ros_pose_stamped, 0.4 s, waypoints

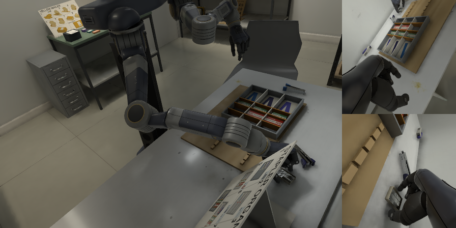R 665 -331 766, 45 -22 -87, 44 90 0, 29, tips 15 16 125, 15 77 125, 6 43 74, -10 40 66, -21 39 59. L 359 201 882, 0 0 -100, -70 71 0, 24, tips 15 -20 124, 15 -75 126, 6 -43 75, -10 -40 66, -21 -39 60. Base. Camera 662 -844 1397, -47 64 -61, 86 48 -16
right_pose: {position: {x: 0.6652, y: -0.3309, z: 0.7657}, orientation: {x: 0.216, y: 0.942, z: -0.058, w: 0.252}}
right_gripper: {position: 0.0290}
right_thumb: {thumb_x: 0.0149, thumb_y: 0.0165, thumb_z: 0.1247}
right_index: {index_x: 0.0150, index_y: 0.0774, index_z: 0.1254}
right_middle: {middle_x: 0.0062, middle_y: 0.0435, middle_z: 0.0741}
right_ring: {ring_x: -0.0097, ring_y: 0.0400, ring_z: 0.0663}
right_little: {little_x: -0.0208, little_y: 0.0389, little_z: 0.0594}
left_pose: {position: {x: 0.3591, y: 0.2008, z: 0.8818}, orientation: {x: -0.381, y: 0.925, z: 0.001, w: 0.000}}
left_gripper: {position: 0.0242}
left_thumb: {thumb_x: 0.0150, thumb_y: -0.0199, thumb_z: 0.1240}
left_index: {index_x: 0.0154, index_y: -0.0747, index_z: 0.1256}
left_middle: {middle_x: 0.0061, middle_y: -0.0434, middle_z: 0.0747}
left_ring: {ring_x: -0.0099, ring_y: -0.0401, ring_z: 0.0664}
left_little: {little_x: -0.0209, little_y: -0.0393, little_z: 0.0596}
base: {forward: 0.0000, left: 0.0000, turn_left: 0.000}

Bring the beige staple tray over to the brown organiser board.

right_pose: {position: {x: 0.6652, y: -0.3308, z: 0.7657}, orientation: {x: 0.216, y: 0.942, z: -0.059, w: 0.252}}
right_gripper: {position: 0.0192}
right_thumb: {thumb_x: 0.0149, thumb_y: 0.0237, thumb_z: 0.1247}
right_index: {index_x: 0.0150, index_y: 0.0704, index_z: 0.1254}
right_middle: {middle_x: 0.0059, middle_y: 0.0435, middle_z: 0.0746}
right_ring: {ring_x: -0.0098, ring_y: 0.0398, ring_z: 0.0667}
right_little: {little_x: -0.0206, little_y: 0.0390, little_z: 0.0594}
left_gripper: {position: 0.0237}
left_thumb: {thumb_x: 0.0152, thumb_y: -0.0197, thumb_z: 0.1240}
left_index: {index_x: 0.0147, index_y: -0.0745, index_z: 0.1249}
left_middle: {middle_x: 0.0060, middle_y: -0.0428, middle_z: 0.0743}
left_ring: {ring_x: -0.0100, ring_y: -0.0401, ring_z: 0.0665}
left_little: {little_x: -0.0212, little_y: -0.0389, little_z: 0.0600}
base: {forward: -0.0001, left: 0.0001, turn_left: 0.000}
